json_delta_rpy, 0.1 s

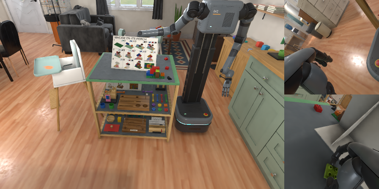R -92 -616 825, -1 0 -100, 98 20 -1, 15, tips 18 25 107, 26 67 109, 6 45 65, -13 42 58. L 112 260 535, 19 14 -97, -85 52 -9, 96, tips 17 13 122, 29 -106 123, 6 -107 125, -18 -107 121. Base. Camera 1532 -632 1520, -81 1 -59, -1 100 2

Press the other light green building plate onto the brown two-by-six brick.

{"right": {"position": {"x": -1.1, "y": -0.6, "z": 11.8}, "grip": 0.00}}
